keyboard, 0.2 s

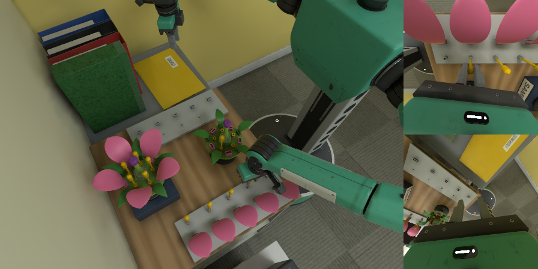R -100 630 738, 9 100 0, 16 -2 99, 34. L 159 818 294, 0 100 -1, -94 0 -34, 16. Base. Camera 1716, -1 87 50, 100 1 0

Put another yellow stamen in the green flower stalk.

L> x16
